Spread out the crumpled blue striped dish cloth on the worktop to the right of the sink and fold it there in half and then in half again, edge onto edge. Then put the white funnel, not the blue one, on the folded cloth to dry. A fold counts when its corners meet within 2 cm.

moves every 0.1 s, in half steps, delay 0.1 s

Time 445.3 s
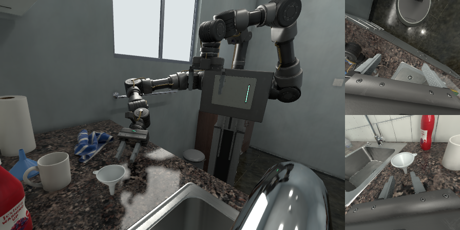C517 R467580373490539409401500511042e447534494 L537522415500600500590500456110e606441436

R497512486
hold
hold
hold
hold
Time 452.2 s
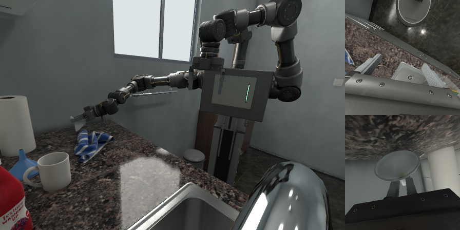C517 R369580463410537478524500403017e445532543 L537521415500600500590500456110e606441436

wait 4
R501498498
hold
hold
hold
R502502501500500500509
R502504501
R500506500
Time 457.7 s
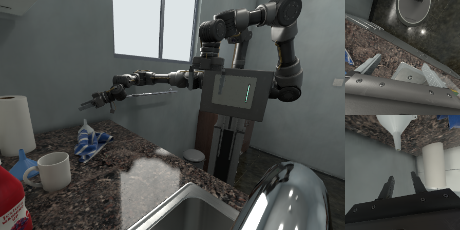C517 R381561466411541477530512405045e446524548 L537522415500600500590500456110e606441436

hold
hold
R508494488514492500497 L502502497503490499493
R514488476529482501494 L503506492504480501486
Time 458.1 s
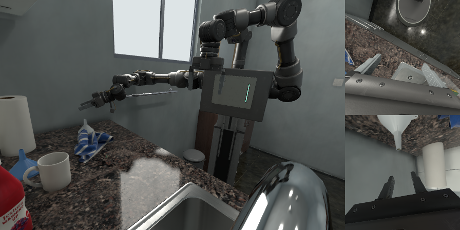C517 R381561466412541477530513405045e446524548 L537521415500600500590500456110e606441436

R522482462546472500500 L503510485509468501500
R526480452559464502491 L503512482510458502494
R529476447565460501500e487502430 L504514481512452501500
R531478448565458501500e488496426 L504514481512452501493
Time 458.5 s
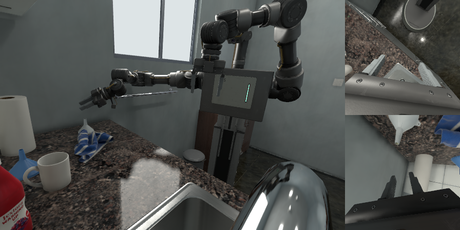C517 R385558458416549474549543424035e444525541 L537524413499600506598503480090e606443430

R531480448564456503500e490486427 L503514482512454501500
R531488448562456502500e491478428 L504514483510454502493
R533494442559452502500e496460436 L504512483510452502500
R535502442557450503500e497456444 L504514481512452501494
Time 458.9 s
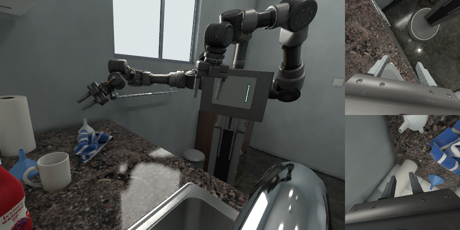C517 R393554445426561473567570476035e442521524 L538527409494599514598504519076e610447418

R535504442557446503500e499452446 L504514481513454502500
R534504443557446503500e504454442 L501512481512454501494
R533506442555446504500e507450437 L500512483512454504500
R534510443554446503500e512446438 L497514483511454505495
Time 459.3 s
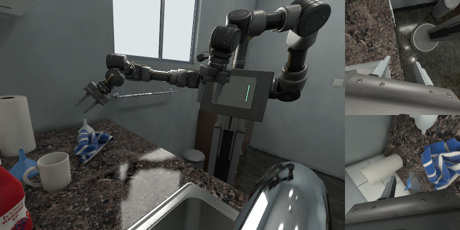C517 R400556433435571473563571532035e443511512 L538530405487597519586502551064e614452408

R537516440549444503500e514448444 L493518485513456514500
R538526439548440501500e517454444 L489524488512458521494
R538532439545436502500e519458440 L485526487513458526500
R538532439545436502500e523468435 L482526487512460528495
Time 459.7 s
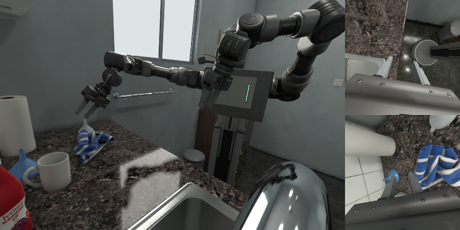C517 R407560421445579473539552576035e446501499 L536534402468592521566505575053e623460396

R537532440545436502500 L479526488511460530500
R537536440543436501500 L479524488511460530495
R537546440540434501500 L480524486514458529500
R537554440538432502500 L481524485514458529495
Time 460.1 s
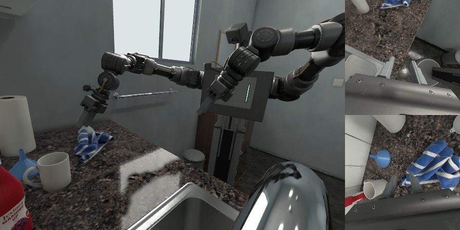C517 R414568408456587476497525597035e452499484 L531540399445582516539509592043e633470385

R537562440533432501500 L483524486511458530500
R535564442532434500500 L483524486511458530495
R527554453524446500500 L483524483511460530500
R519536469517460500500 L485524483512462528500e506546480
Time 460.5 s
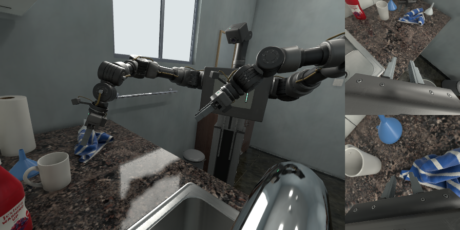C517 R421579397466592479458505590035e457503472 L528544396428569505512506599033e637478380

R510518485510478500500 L487520486508468523500e503536485
L491512492506476516500
L495504497503486509500
hold
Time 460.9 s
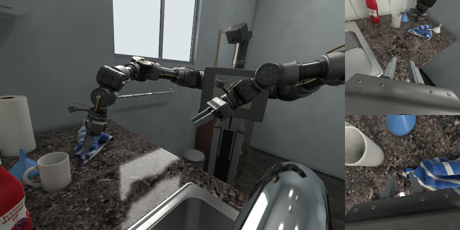C517 R423583395469593480446500584035e461505465 L526548394419558492490500600033e637487376

L500500500
hold
hold
R498504499500492500500
R498508496500484500500
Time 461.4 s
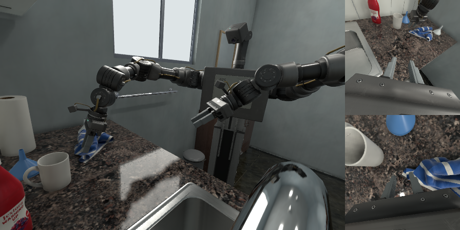C517 R422583394469593479444500583035e461505466 L526548394418557492490500599033e637487376

R498514496501474498500
R496516495501464498500
R497516493501460498500
R498516492501460498497
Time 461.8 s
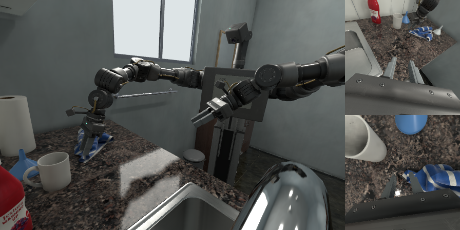C517 R422586393474593475429500571035e460506467 L526548394418557492490500599033e637487376

R497518493501460498500
R497518493501460498500
R497518493501462498500
R499520494500464500500
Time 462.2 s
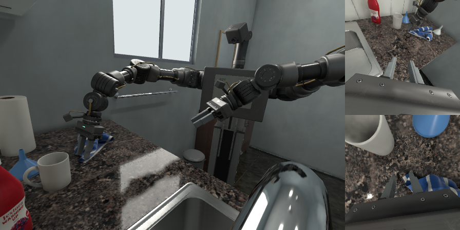C517 R421590392484594470412500548035e459509467 L526548394418557492490500599033e637487376

R499524497500472500500
R498528499500484500500
R501526498500492500500
R500520500500498500500
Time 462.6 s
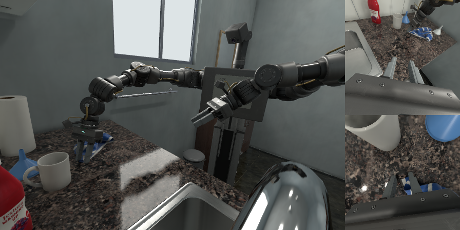C517 R421595391489594468405500532032e460512466 L526548394418557492490500599033e637487376

R500510500
hold
hold
hold
R495510504501500498484
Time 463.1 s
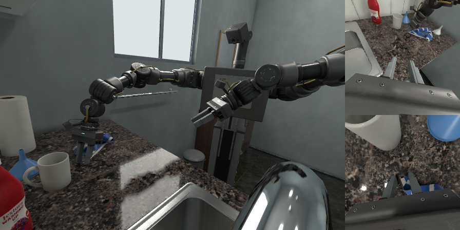C517 R421596391489594467405500531032e460513466 L526548394418557492490500599033e637487376

R489510505501500498468
R485510507
R487510505
R493510503
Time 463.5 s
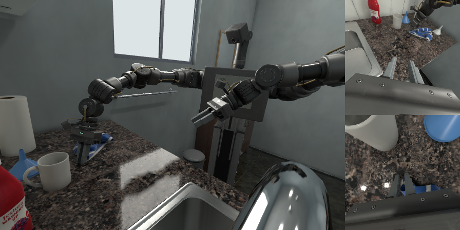C517 R419596392489594467405500531006e460514465 L526548394418557492490500599033e637487376

R496508502
hold
R497504501
R499488502
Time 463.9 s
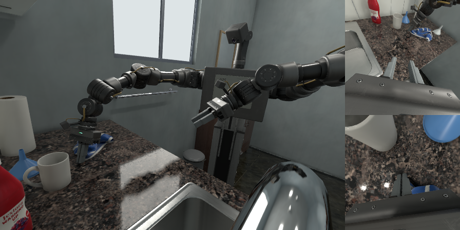C517 R419596392490594468405500531002e461514465 L526548394418557492490500599033e637488376

R499468502
R500452500
R502452501
R502468501
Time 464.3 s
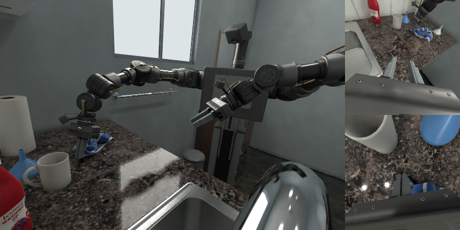C517 R418589392490594468405500531002e460511466 L526548394419557492490500599033e637487376

hold
hold
hold
hold
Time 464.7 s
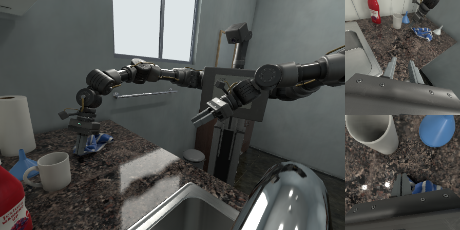C517 R418587392490594468405500531002e460508466 L526548394419557492490500599033e637487376

hold
R503496499
R507482500499504502500
R513462502496510502500
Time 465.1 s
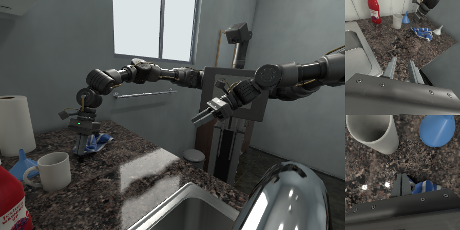C517 R419586392489594468405500532002e460507467 L526548393418557492490500599033e637487376

R524432504495516504500
R533410506495522504500
R540396506495524504500
R540394506495526504500
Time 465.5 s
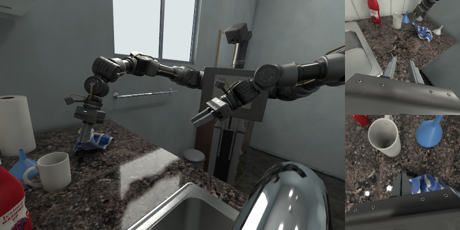C517 R425569393482592466411499545002e457496475 L526548394418557492490500599033e637487376

R543396505494524505500
R544398506495522504500
R552402509495520504500
R559406509495518504500e528428509
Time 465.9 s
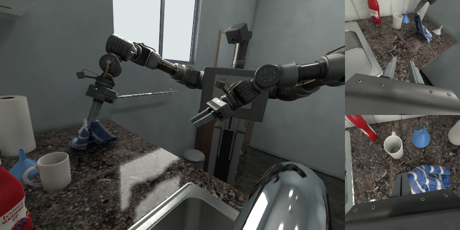C517 R433550394474590465418499558002e458487478 L526548394419557492490500599033e637488376

R563406507495518504500e539416507
R563406507496516502500e548412504
R562406509496516502500e554416503
R564406510496516502500e561416503
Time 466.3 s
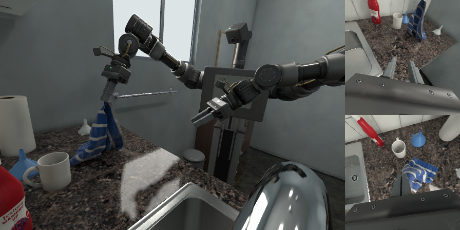C517 R445530396467588466426499568002e465471480 L526548394418557492490500599033e637487376

R561410510498518503500e565426501
R562408509498518503500e572426501
R562410509496516502500e574432502
R560412508496514502500e577436505
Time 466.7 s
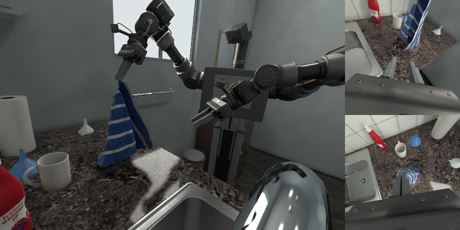C517 R458511398461586468435499576002e478455481 L526548394419557492490500599033e637487376

R546432507498512503500e565454501
R530452506499510502500e544472499
R513478502
R503492499
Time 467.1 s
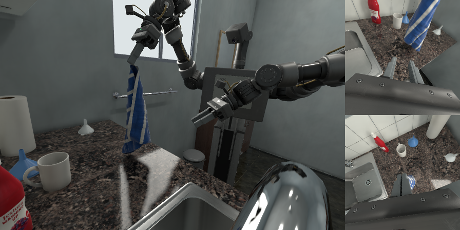C517 R467498399457585469442500581002e491445481 L526548394418557492490500599033e637488376

hold
hold
hold
hold
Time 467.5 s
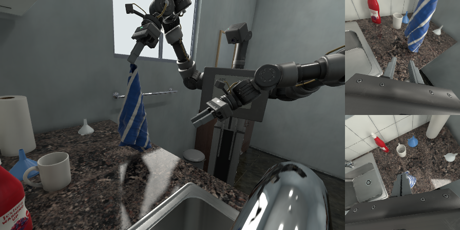C517 R467498399457585470442500581002e492444481 L526548394418557492490500599033e637487376

hold
R500502500
hold
hold
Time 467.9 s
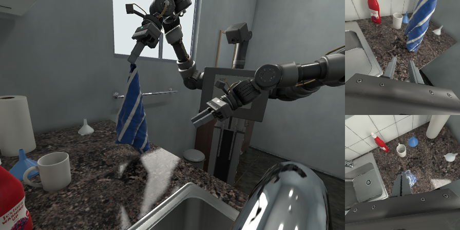C517 R467498399457585470442500581002e492444481 L526548394418557492490500599033e637487376

hold
hold
hold
hold
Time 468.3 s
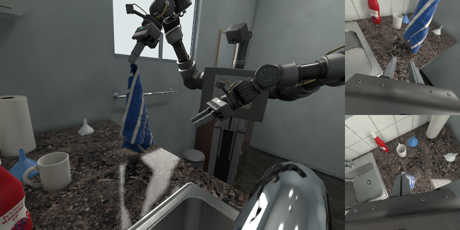C517 R467498399457585470442500581002e492444481 L526548394418557492490500599033e637487376

hold
hold
hold
hold
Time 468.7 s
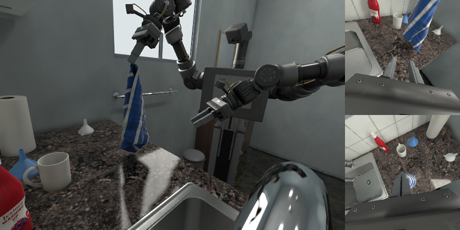C517 R467498399457585470442500581002e492444481 L526548394418557492490500599033e637488376

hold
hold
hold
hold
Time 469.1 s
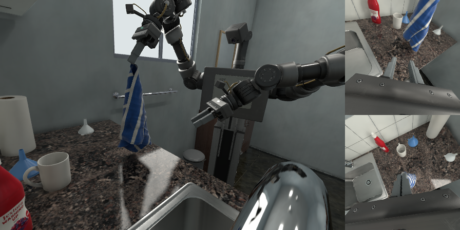C517 R467498399457585470442500581002e492444481 L526548394418557492490500599033e637488376

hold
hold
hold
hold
